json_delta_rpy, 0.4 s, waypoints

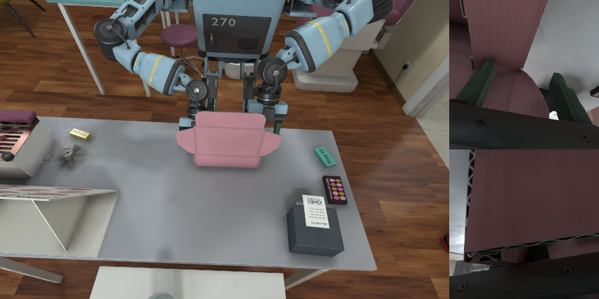R 600 -124 45, 65 -2 -76, -1 100 -3, 9. L 594 88 129, 45 0 -89, -2 100 -2, 66. Base. Camera 1061 -42 693, -60 2 -80, -3 100 4

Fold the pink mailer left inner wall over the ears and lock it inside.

{"right": {"position": {"x": -0.2, "y": 0.3, "z": -4.0}, "rotation": {"roll": -2.0, "pitch": -1.2, "yaw": 0.4}, "grip": 0.00}, "left": {"position": {"x": 1.5, "y": -22.9, "z": -37.2}, "rotation": {"roll": 0.7, "pitch": -0.4, "yaw": 0.6}, "grip": 0.55}}
